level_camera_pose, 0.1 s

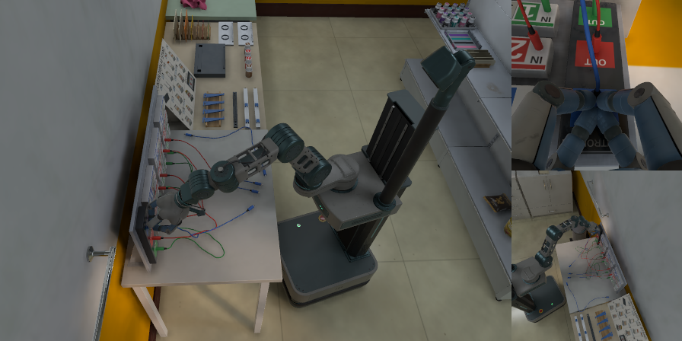R -290 1127 636, -65 76 -9, -44 -46 -77, 4, tips 0 -15 155, 13 0 156, 0 8 153, -8 0 153. Base. Camera 2189, 3 79 61, 100 -4 0
R427782409435576491456454423004t500500500i500500500m500500500r500500500 B500500500

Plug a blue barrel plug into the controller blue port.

R428782409435576491456454423000t500496500i502500498m500507501r493500501
